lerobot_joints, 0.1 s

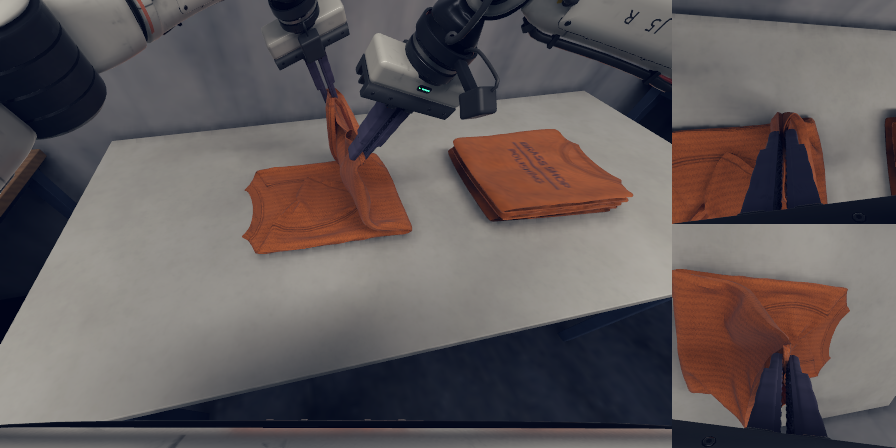R joints 98 34 -82 100 -85 74 -123, 511 -38 220, 24 39 -89, -21 91 35, 5. L joints 101 3 -94 38 -82 70 52, 708 16 220, 39 -24 -89, 21 -92 34, 5. Torso joints 327. Base. Head 0 52. Camera 146 0 489, 62 0 -78, 0 -100 0
{"right_j1.pos": 98.0, "right_j2.pos": 34.5, "right_j3.pos": -82.3, "right_j4.pos": 99.8, "right_j5.pos": -85.2, "right_j6.pos": 73.8, "right_j7.pos": -122.8, "right_grip.pos": 4, "left_j1.pos": 101.5, "left_j2.pos": 2.6, "left_j3.pos": -94.1, "left_j4.pos": 38.1, "left_j5.pos": -82.0, "left_j6.pos": 69.7, "left_j7.pos": 52.3, "left_grip.pos": 4, "t1.pos": 326.6, "forward.pos": 0.0, "left.pos": 0.0, "turn_left.pos": 0.0, "pan.pos": 0.1, "tilt.pos": 51.7}

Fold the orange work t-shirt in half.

{"right_j1.pos": 98.2, "right_j2.pos": 35.7, "right_j3.pos": -82.4, "right_j4.pos": 100.8, "right_j5.pos": -85.4, "right_j6.pos": 74.4, "right_j7.pos": -122.1, "right_grip.pos": 5, "left_j1.pos": 101.2, "left_j2.pos": -0.1, "left_j3.pos": -93.6, "left_j4.pos": 34.7, "left_j5.pos": -81.7, "left_j6.pos": 70.0, "left_j7.pos": 50.5, "left_grip.pos": 5, "t1.pos": 326.6, "forward.pos": 0.0, "left.pos": 0.0, "turn_left.pos": 0.8, "pan.pos": 0.0, "tilt.pos": 51.7}
